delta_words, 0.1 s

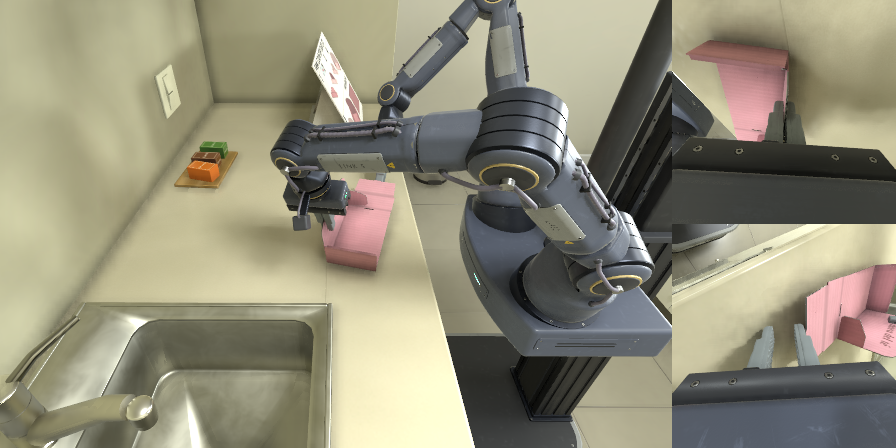R 113 527 868, -17 77 -62, -20 -64 -74, 24. L -16 479 631, 19 92 35, -96 10 28, 1. Base. Camera 555, 0 61 80, 100 0 0

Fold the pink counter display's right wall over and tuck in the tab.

R left 2 up 5 near 6 tipaway 0 L right 2 down 4 away 6 tipnear 4 tipleft 1 close 1 B500500500
